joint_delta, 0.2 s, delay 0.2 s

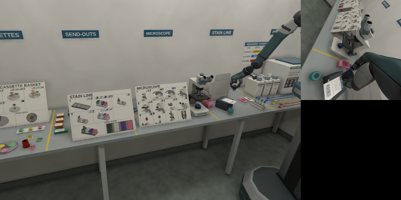R joints 39 28 129 -14 -30, 431 -304 243, -13 -28 -95, 96 -26 -6, 13, tips 15 27 124, 16 66 125, 6 45 64. Torso joints 756. Base. Camera 1105 1143 796, 0 -90 -43, -100 -1 3

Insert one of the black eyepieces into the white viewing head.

R428449446601392487t502524492i503477492m500500500
